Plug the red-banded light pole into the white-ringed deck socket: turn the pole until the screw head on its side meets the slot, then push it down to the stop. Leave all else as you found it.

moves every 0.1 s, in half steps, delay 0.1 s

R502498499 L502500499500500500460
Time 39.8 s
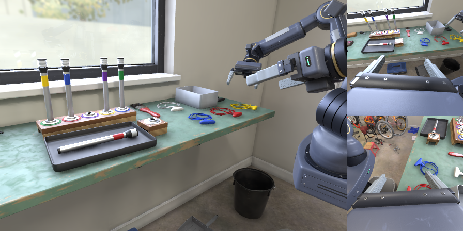C518 R579542490459559431413499549110e662468499 L555520374446543572583514554110e638457377

L491504504496502502460
L472512511488506503460
L453522521478512505460
L440530527472514505460
L432534530470516506470
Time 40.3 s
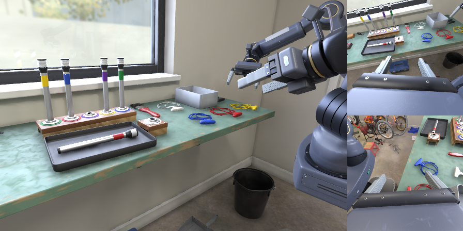C518 R579542490460559431413499549110e662468499 L546524378450552569586524545060e633456373

L431534528470516506500
L430532529470516506500
L431532528470516506500
L431532528469516508500
L430532529469516508500
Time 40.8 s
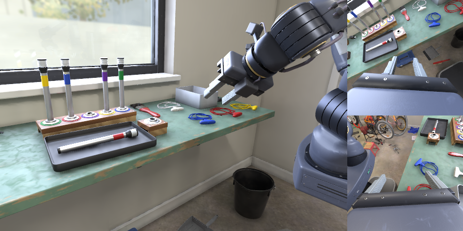C518 R579542490460559431413499549110e662468499 L526534387457568559590538521044e618455366

L430532529468516506500
L429534527468516506500
L431532526468514506500
L431530526470514506500
L429530527469516508500
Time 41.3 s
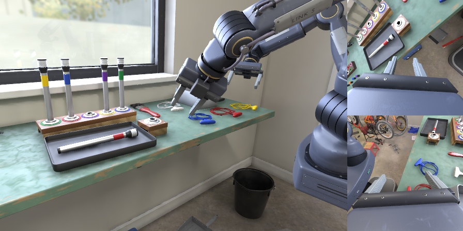C518 R579542490460559431413499549110e662468499 L508542394461580545589545497044e602457362

L431532526469516508500
L431530526470516506500
L429528527470516506500
L431528526468514506500
L431530526468516506500
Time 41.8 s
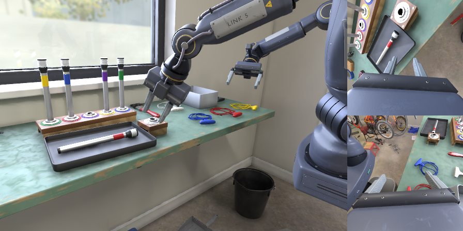C518 R579542490460559431413499549110e662468499 L488551402462589527584545470044e579464361

L428528525469516508500
L430528524469516508500
L431528526468516506500e431546547
L428528525468516506500
L426526526468516506500
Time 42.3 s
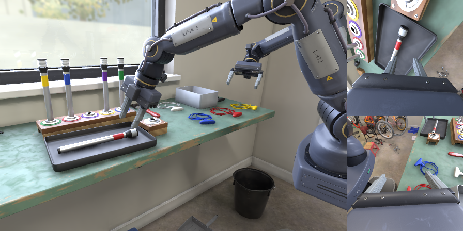C518 R579542490460560431413499549110e662468499 L466560411459591504574536443044e555478375

L431524526470516506500
L438522523473514507500
L449518518477512507500
L470510510486508503500
L489502505
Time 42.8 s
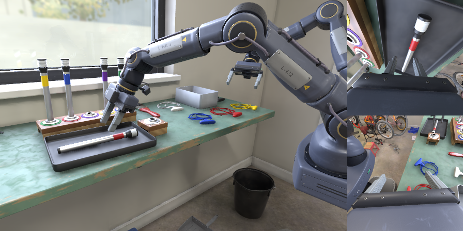C518 R579542490460559431413499549110e662468499 L450566417454588489564525428044e544491389

hold
hold
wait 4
L503496497
hold
hold
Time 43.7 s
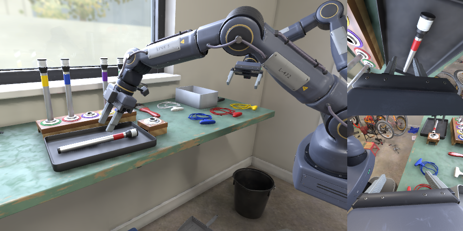C518 R579542490460559430413499549110e662468499 L450566417454588489564525428044e544491389

L504498500498500501488
L513504501494504500500
L524510501489508500500
L533516502485510500500
L535520501484512498500
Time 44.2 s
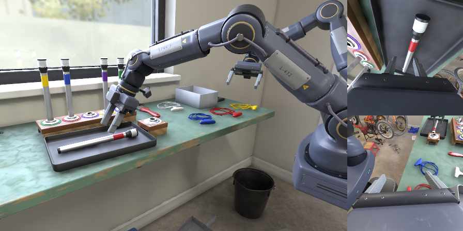C518 R579542490460559430413499549110e662468499 L453568417454587486561520424037e546489390

L523524497488508498500
L507526497
L499522498
L499516498
L501506497500502500500
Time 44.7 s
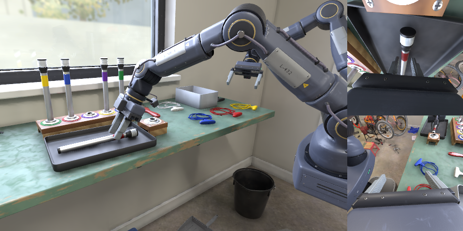C518 R579542490460559430413499549110e662468499 L457575416454587482558514420032e545490392

L502502499
hold
L503498501500500500468
hold
L502498499
hold
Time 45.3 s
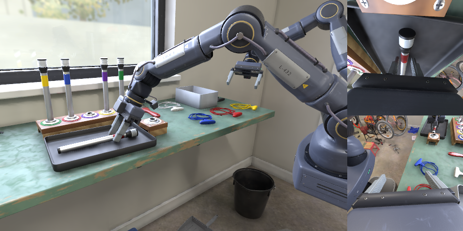C518 R579542490460559430413499549110e662468499 L456575416454587482557514419032e545490392

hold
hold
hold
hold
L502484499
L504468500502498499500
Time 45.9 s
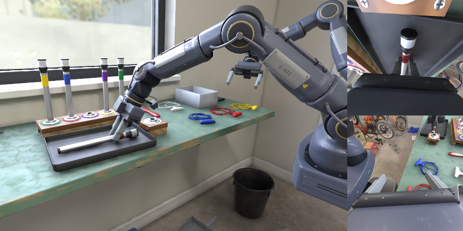C518 R579542490460559430413499549110e662468499 L456575416454587482557514419018e545490392

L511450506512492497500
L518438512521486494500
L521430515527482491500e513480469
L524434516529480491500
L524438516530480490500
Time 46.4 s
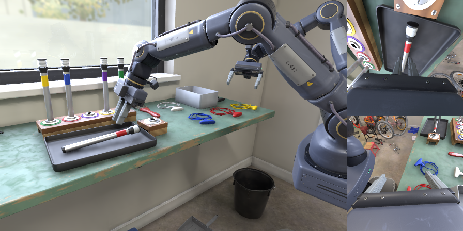C518 R579542490460559430413499549110e662468499 L461559419461592494569525432001e549484385

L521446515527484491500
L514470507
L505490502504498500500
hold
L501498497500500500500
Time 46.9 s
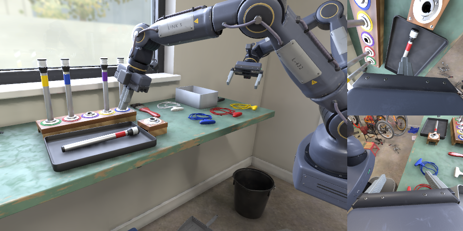C518 R579542490460559430413499549110e662468499 L463552422464593503574530440000e551481382

hold
hold
L500506500494502500540
L497516499486506502500
L494526500478508500500
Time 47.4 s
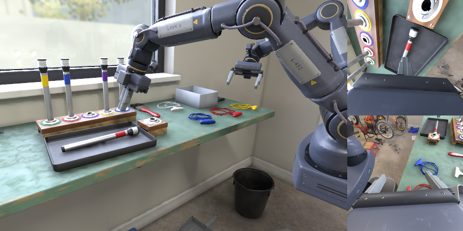C518 R579542490460559430413499549110e662468499 L463554421464593499573527437000e550483384

L494532500474510500500
L492534501472512501500
L491530499473512502500
L494532500473510502500
L494530500475510502500
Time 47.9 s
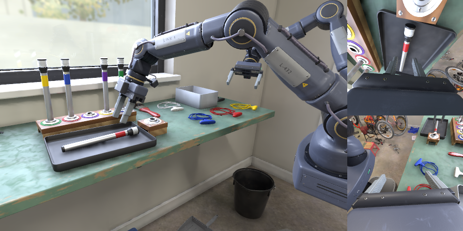C518 R579542490460559431413499549110e662468499 L460563422463590479566510425040e546489394

L494526500478508500500
L494520500481508501500
hold
L503500501
hold
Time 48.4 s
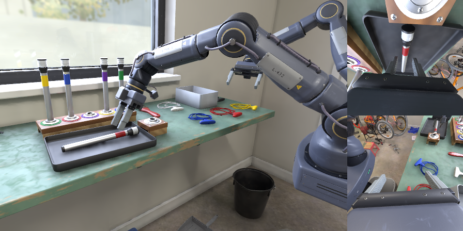C518 R579542490460559430413499549110e662468499 L458568422461587469562500421040e545493400

hold
hold
L499512498
L498526494501500497500
L495532493
L496530495
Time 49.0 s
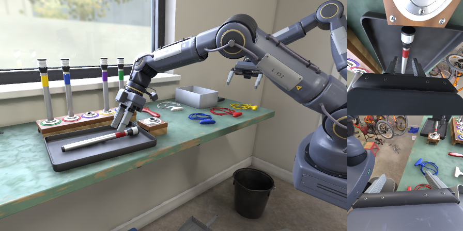C518 R579542490460559430413499549110e662468499 L458572421462587470562500421040e543496400

L498524494
L498516496
L501508497
hold
hold
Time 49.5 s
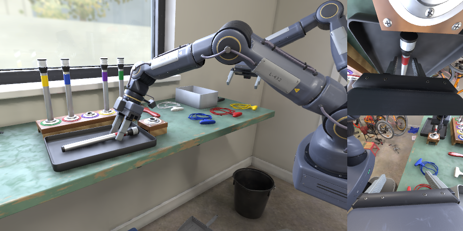C518 R579542490460559430413499549110e662468499 L457577420462587470562500421040e542498400

L502498499502500499460
hold
hold
hold
hold
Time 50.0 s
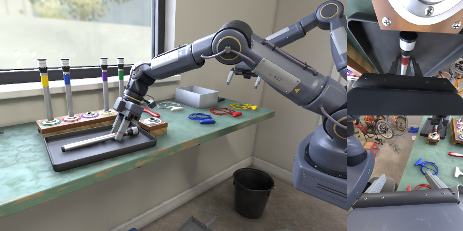C518 R579542490460559430413499549110e662468499 L457577420462588470562500421023e542498400

L502498499
hold
hold
L502484499
L503468501502498499500
L511450506512492497500
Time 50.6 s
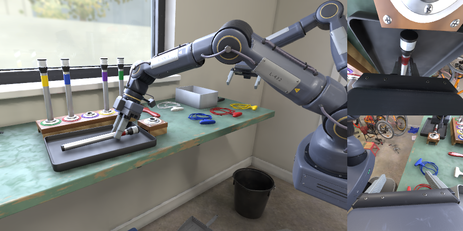C518 R579542490460559430413499549110e662468499 L457574420463588471562500422018e543497400

L520438511523484497500
L524434512528480495500
L523438514530480494500
L523438514530480494500
L523440514529480492500e509482468
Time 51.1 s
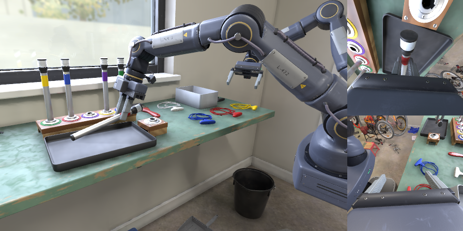C518 R579542490460559430413499549110e662468499 L462558424471595489575515436018e547488392

L523438514530480494500e509482468
L522440513530480494500
L524442516532480494500
L521444515532480494500
L521448515530480494500
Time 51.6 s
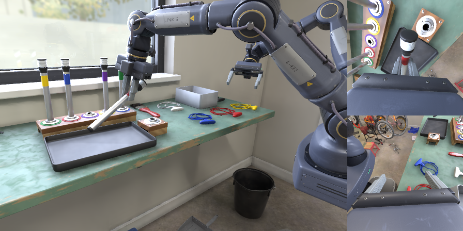C518 R579542490460559430413499549110e662468499 L468541428477597512587526458018e551483384

L521452515530480494500
L521454515530480494500
L521454515530480494500
L521458515530480494500
L521464515532480494500
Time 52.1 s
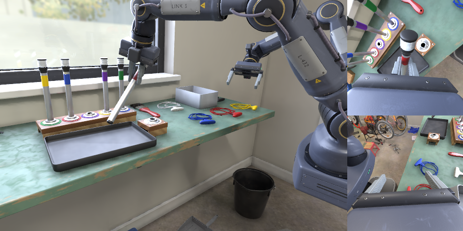C518 R579542490460559430413499549110e662468499 L473529433478591535594529484018e556477377

L521466515532480494500
L520468513530480494500
L520472513530480494500
L520476513530480494500
L520476513530480494500
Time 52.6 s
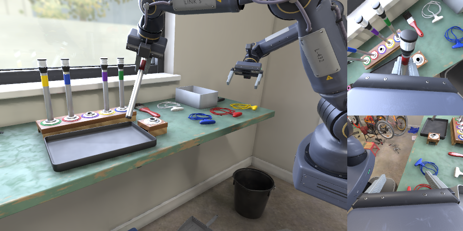C518 R579542490460559430413499549110e662468499 L478522436475580554597525508018e562473370

L519478514530480494500
L519482514530480494500
L520484511530480494500
L520486511532480494500
L518490512530480494500
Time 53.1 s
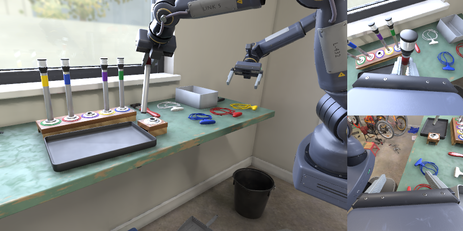C518 R579542490460559430413499549110e662468499 L483517440466562571593511535018e571468363

L518496512528482495500
L517504510526484496500
L510514504516490498500
L504518500
hold
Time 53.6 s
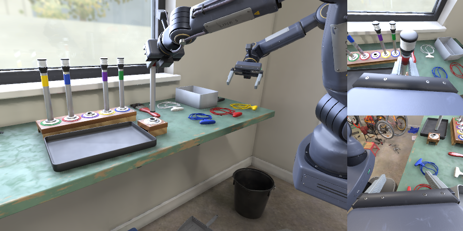C518 R579542490460559430413499549110e662468499 L486519442459550577588500547018e575466360

L504502498
L504498498
hold
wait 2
L503500501
L503504501
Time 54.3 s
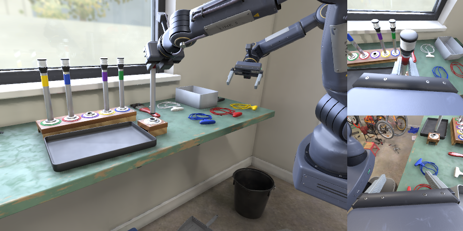C518 R579542490460559430413499549110e662468499 L486521442459550577588500547018e574467360

L501506502
L501506502
L503506501
L503506501
L503506501
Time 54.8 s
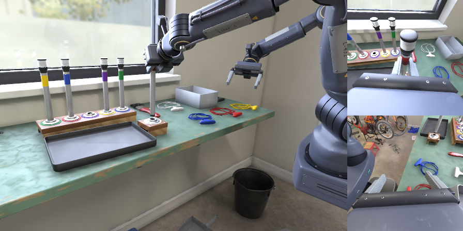C518 R579542490460559430413499549110e662468499 L485523443459550577588500547018e573468360

L502508499
L504508498
L504506498
L502504499
L502504499
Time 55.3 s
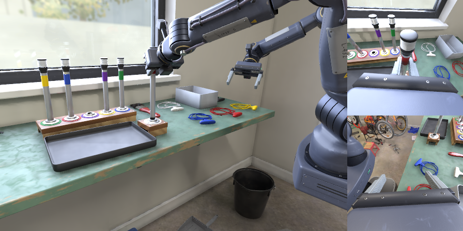C518 R579542490460559430413499549110e662468499 L485525443460550577588500547018e572468360

L502506499
L502506499
L502506499
hold
hold
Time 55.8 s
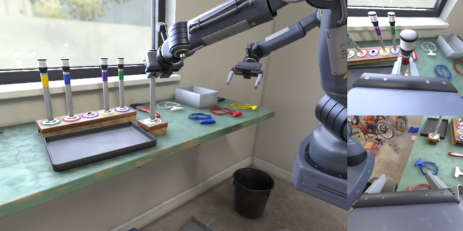C518 R579542490460559430413499549110e662468499 L485527443460550577588500547018e571469360

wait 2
Le501496508
Le504492520
Le505490524
L503496501e505490524
Le505492524
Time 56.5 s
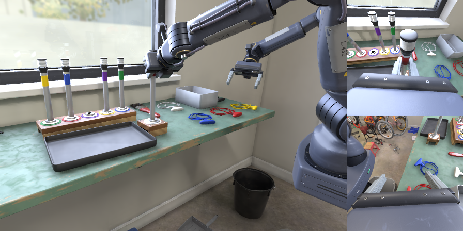C518 R579542490460559430413499549110e662468499 L485527443460550577589500547018e572467363

Le505492522
Le505492522
Le505492524
Le505494524
Le503494524
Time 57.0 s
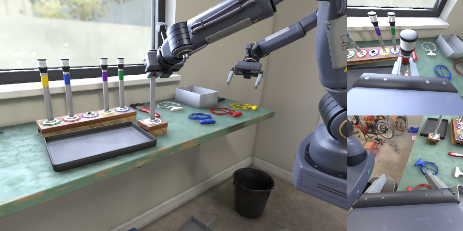C518 R579542490460559430413499549110e662468499 L485527443460550577588500547018e574464370

Le503494524
L503498501500498500500e505494522
L503498501500486500500e515492511
L502498499501472502500
L501498497501466502500
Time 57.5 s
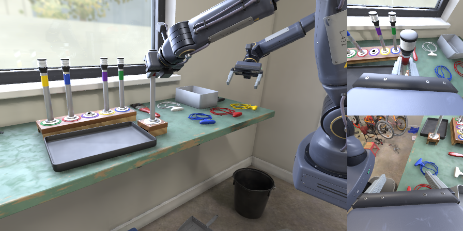C518 R579542490460559430413499549110e662468499 L485527443454550573585500553018e578462374

L499500498502464499500
L499500498502464499500
L500500500500464500500
L502500499500466500500
L502500499500466500500
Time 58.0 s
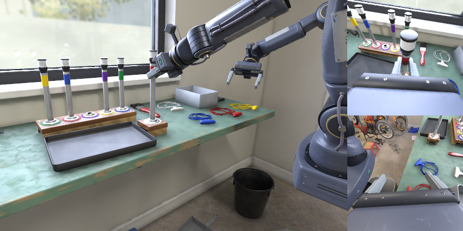C518 R579542490460559430413499549110e662468499 L485528443432550553562500578018e583460375

L499498498503466501500
L499498498503466501500e514494546
L499498498500466500500e511496547
L500496500500464500500
L499498498503464501500
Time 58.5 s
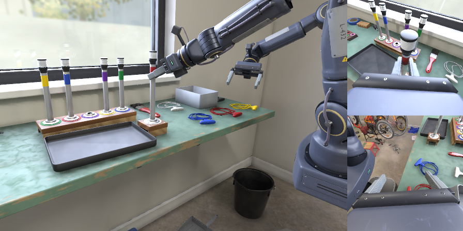C518 R579542491460559430413499549110e662468499 L485529442418550528533500594018e586458386

L501498497501466502500
L502498499501466502500
L500498500501466502500
L499500498503464501500
L501500497503464501500
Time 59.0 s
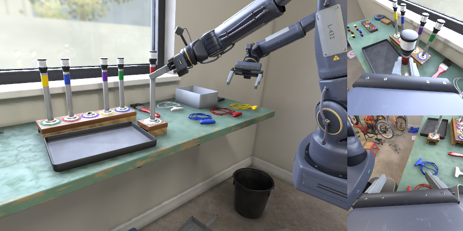C518 R579542490460559430413499549110e662468499 L485529441413550500500501600018e586460398

L502500499501466502500
L502500499501466502500
L501500497503466501500
L501500497503466501500
L502500499503466501500
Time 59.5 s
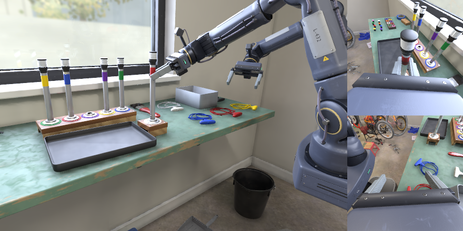C518 R579542491460559430413499549110e662468499 L485529441418550471467501594018e584465412

L502500499503466501500
L502504499503464501500
L502508499503464501500
L502510499503464501500
L502510499503464503500
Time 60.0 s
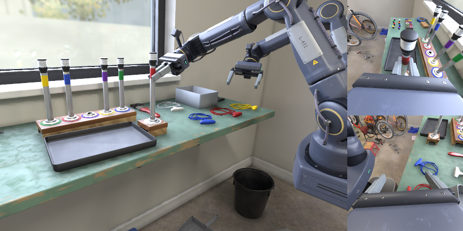C518 R579542491460559431413499549110e662468499 L485530440433549444436501577018e578475425

L499508498503466503500
L499506498504464500500e471556540
L499502498504464500500
L500500500503468503500
L502500499502468504500
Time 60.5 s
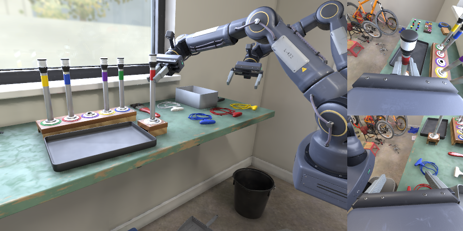C518 R579542491460559430413499549110e662468499 L486532440454550426416501554018e572487434

L502500499502468504500
L499500498503480503500
hold
L499500498
hold
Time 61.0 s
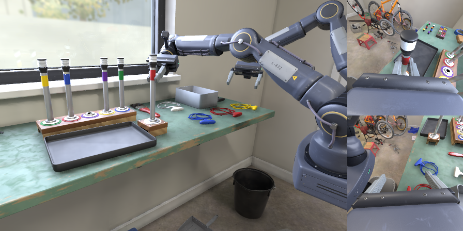C518 R579542490460559430413499549110e663468499 L486532440471550418406501534018e564500437

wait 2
L497504499
L497510499
L497514499
L497518499
L497520499
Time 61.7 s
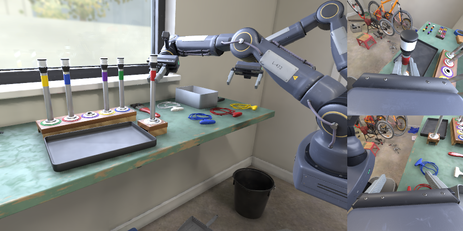C518 R579542490460559430413499549110e662468499 L486532440470549418406500534018e564500438

L497526499
L496530500
L499500498500500500500
L497500499504500498500
hold
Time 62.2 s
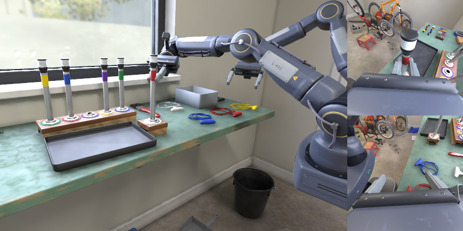C518 R579542491460559430413499549110e662468499 L486532440470548418406500534018e564501438

hold
hold
hold
L495502498506514500500
L492504497509524501500
L495504498507528501500
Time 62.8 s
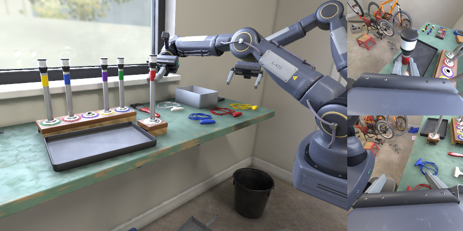C518 R579542491460559430413499549110e663468499 L486532440466550420408501539018e567494436

L496504500505526502500
L496502500505526502500
L496500502504526500500
L496500502503526501500
L496500500501526502500
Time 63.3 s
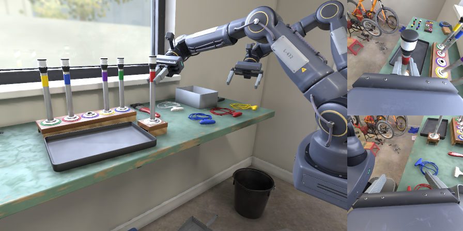C518 R579542491460559430413499549110e662468499 L486533440449552431419500559018e574482430

L496500500502518504500
hold
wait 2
L495504498
L495508498
L495512498502502504500
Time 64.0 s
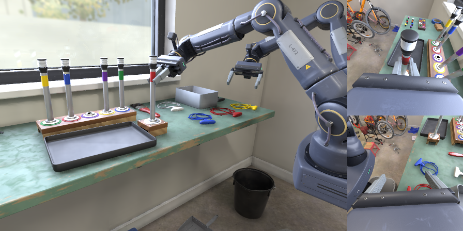C518 R579542491460559430413499549110e662468499 L486533440444551435425500566018e575480429

L495518498
L496520500503500501500
L497520499
L497518499
L497516499
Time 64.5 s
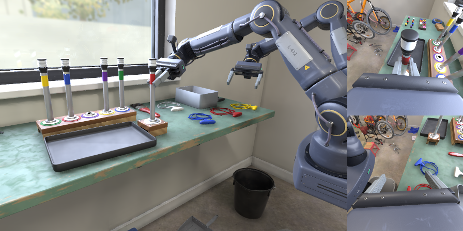C518 R579542491460559430413499549110e662468499 L485536440444550434424500565018e574481430

L497518499
L497520499504500500500
R499500498 L497522499
L497520499504500500500
L497518499
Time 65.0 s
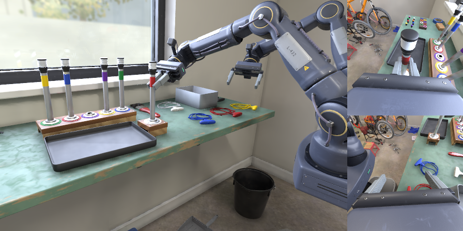C518 R579542491460559430413499549110e662468499 L485538440444550434424500565018e574482430

hold
hold
L497512499
L497506499
L497500499
L497496499
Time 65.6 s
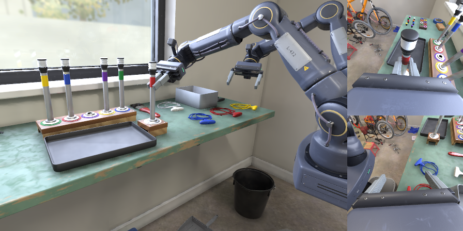C518 R579542491460559430413499549110e662468499 L485538440445550434423500564018e574482430

hold
L500494500
hold
hold
L500496500
L500496500503502501524
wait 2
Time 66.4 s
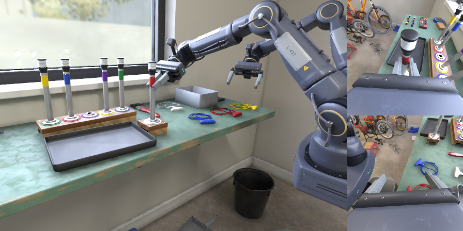C518 R579542490460559430413499549110e662468499 L485538440445551434424500565018e574481430

hold
L500498500
L502500499501500502500
L502498499
L509492507
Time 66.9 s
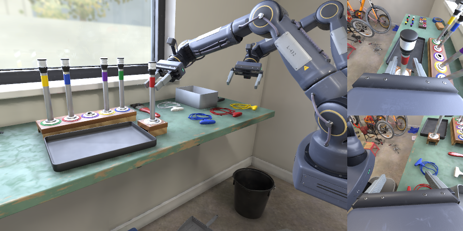C518 R579542491460559430413499549110e662468499 L485538440444551435424499565042e574481430

L517484515
L525476524e516500513
L531468533e519500516
L535456540e519500514
L535452540e516500513
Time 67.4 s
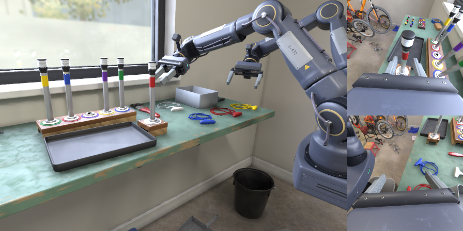C518 R579542491460559430413499549110e662468499 L491531447444551435424499565042e579480432

L531458533e513502512
L525466524
L513480510
L505492502
hold
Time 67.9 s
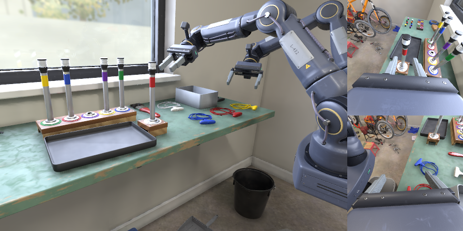C518 R579542491460559430413499549110e662468499 L497523454444551435424499565042e581480434

hold
hold
hold
hold
L501500497
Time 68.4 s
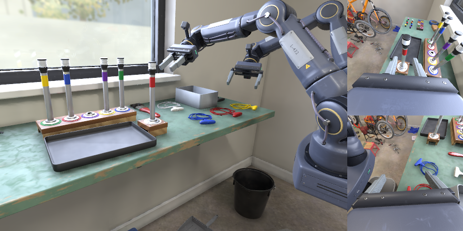C518 R579542491460559430413499549110e662468499 L497523454444551435424499565042e581480434

hold
hold
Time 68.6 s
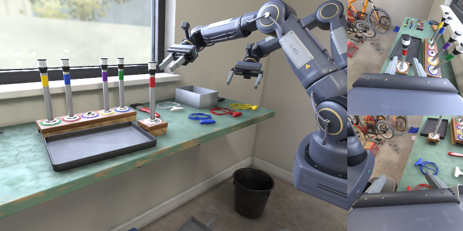C518 R579542491460559430413499549110e662468499 L497523454444551435424499565042e581480434

hold
hold
hold
hold
hold
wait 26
done
